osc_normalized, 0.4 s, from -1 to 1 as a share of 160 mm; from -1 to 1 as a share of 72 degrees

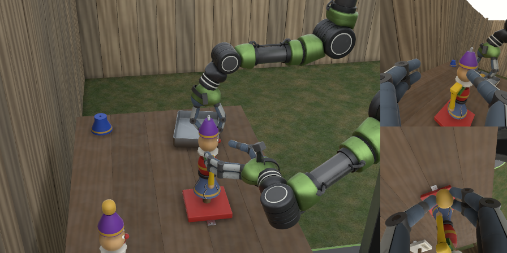R 522 -149 174, -9 20 -97, -97 21 14, 19, tips 0 -18 145, 12 18 146, -12 17 146. L 549 132 287, 62 -79 0, -79 -62 0, 75, tips 0 47 146, 12 -45 147, -12 -45 147. Base. Camera 788 1139 991, -13 -84 -52, -99 15 0

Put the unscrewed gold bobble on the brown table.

[0.001, 0.001, -0.226, 0.000, 0.000, 0.000, 0.94, 0.000, 0.000, 0.000, 0.000, 0.000, 0.000, 0.000, 0.000, 0.000, 0.002, 0.003, -0.226, 0.000, 0.000, 0.000, -0.20, 0.000, 0.000, 0.000, 0.000, 0.000, 0.000, 0.000, 0.000, 0.000, 0.000, 0.000, 0.000]
